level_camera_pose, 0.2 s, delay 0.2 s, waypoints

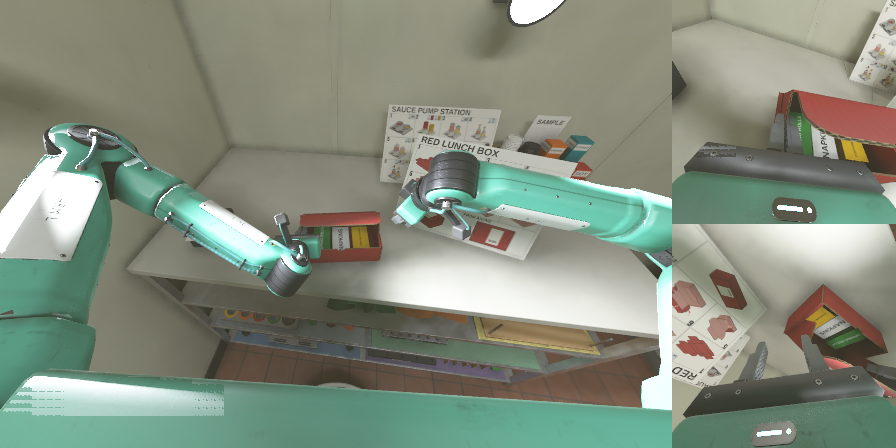R 173 397 406, -6 85 52, -70 34 -64, 50. L -95 484 416, 0 43 90, 100 -4 2, 2. Base. Head 3 47. Camera 599, 0 74 68, 100 0 0
R543599352494585552430534436050 L476621354500543590600496502002 B500500500 E500500

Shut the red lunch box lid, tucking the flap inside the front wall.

R539596353496590543453536420050 L476621354500544590600496502000
